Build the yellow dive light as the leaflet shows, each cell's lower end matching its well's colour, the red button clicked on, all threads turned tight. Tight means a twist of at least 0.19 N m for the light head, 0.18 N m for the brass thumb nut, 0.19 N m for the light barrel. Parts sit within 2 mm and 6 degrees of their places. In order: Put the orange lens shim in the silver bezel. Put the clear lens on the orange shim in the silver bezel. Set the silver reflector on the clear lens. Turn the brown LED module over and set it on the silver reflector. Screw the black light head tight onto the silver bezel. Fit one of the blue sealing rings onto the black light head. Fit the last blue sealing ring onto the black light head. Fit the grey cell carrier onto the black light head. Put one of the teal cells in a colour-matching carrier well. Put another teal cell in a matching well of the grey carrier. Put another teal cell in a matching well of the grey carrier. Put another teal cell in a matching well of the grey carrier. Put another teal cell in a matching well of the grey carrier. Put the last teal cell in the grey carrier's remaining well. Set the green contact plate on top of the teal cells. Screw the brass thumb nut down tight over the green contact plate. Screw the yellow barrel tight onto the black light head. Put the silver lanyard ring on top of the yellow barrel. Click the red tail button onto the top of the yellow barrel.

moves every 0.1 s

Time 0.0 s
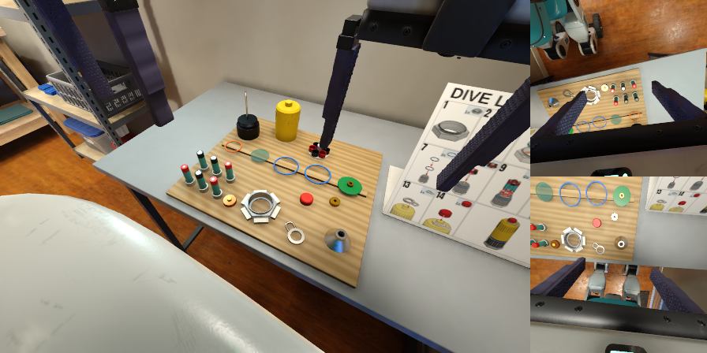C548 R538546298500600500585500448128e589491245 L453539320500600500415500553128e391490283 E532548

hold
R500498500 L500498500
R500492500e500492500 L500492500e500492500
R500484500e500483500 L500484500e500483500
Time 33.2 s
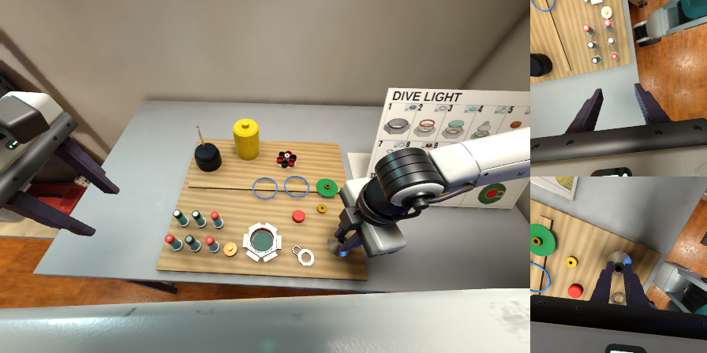C555 R548623289500600500519500402021e616525286 L433579288500600500490500400063e369526252 E498555

R497494500
R493487501
R483483501
R473483501
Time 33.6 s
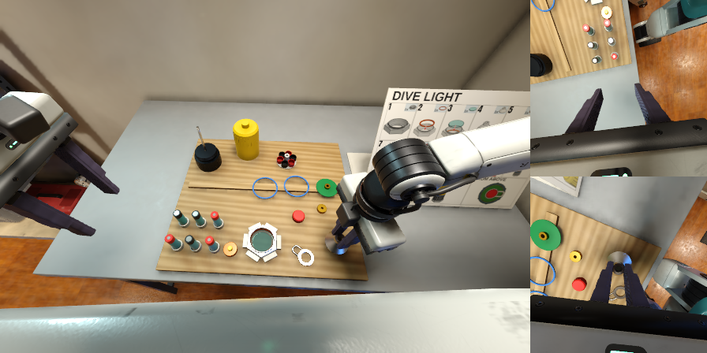C555 R544618289500600500519500402021e613523288 L433579288500600500490500400063e369526252 E498555

R463486501
R455488502
R451490502e451492526
R450491501e450493522
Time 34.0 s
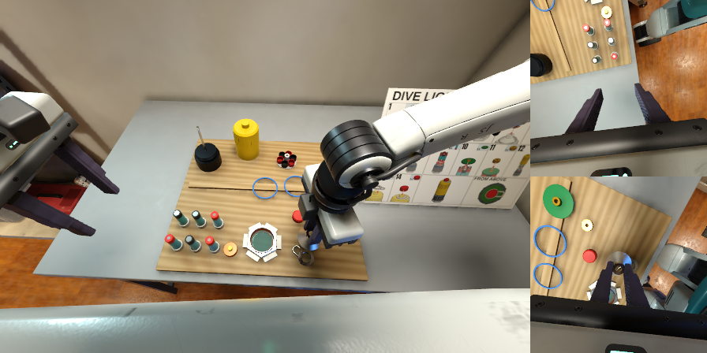C555 R525612290501600500519500402021e594519300 L433579288500600500490500400063e369526252 E498555

R451493502e452497517
R454496502e455499512
R462501502e465505509
R471507501500500501500e472507506
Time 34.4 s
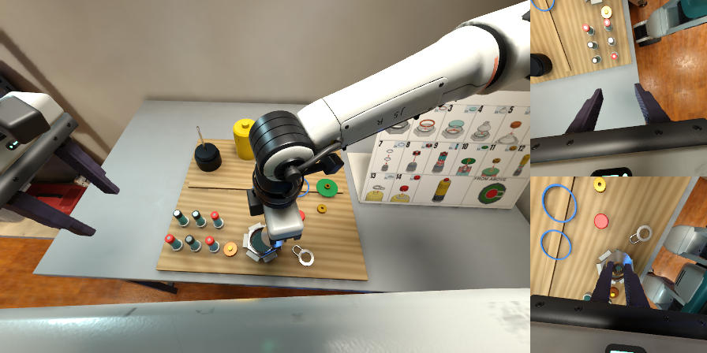C555 R505611291501600500520500402021e574519306 L433579288500600500490500400063e369526252 E498555

R483512501
R492513501
R497508500
hold
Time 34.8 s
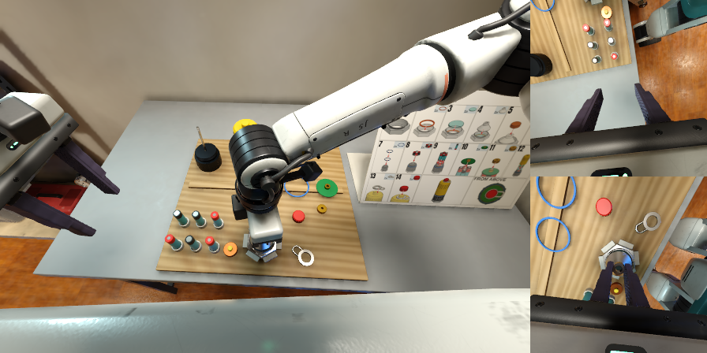C555 R500616291500600500519500402021e568522307 L433579288500600500490500400063e369526252 E498555

hold
hold
R501501501
R501502500
R501504500
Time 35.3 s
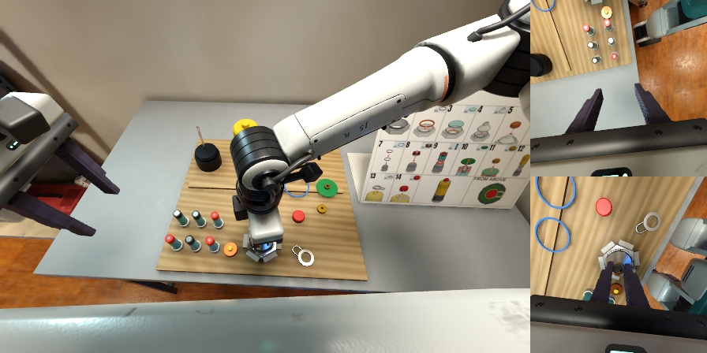C555 R500616291500600500519500402021e569522307 L433579288500600500490500400063e369526252 E498555

R500506500
R500507500
R500507500
R500506500
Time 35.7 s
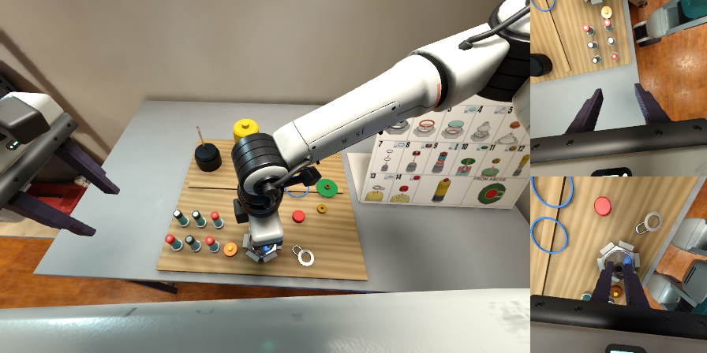C555 R500619291500600500519500402021e568524307 L433579288500600500490500400063e369526252 E498555

R500504500
R500502500
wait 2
R500500500500500500511
hold
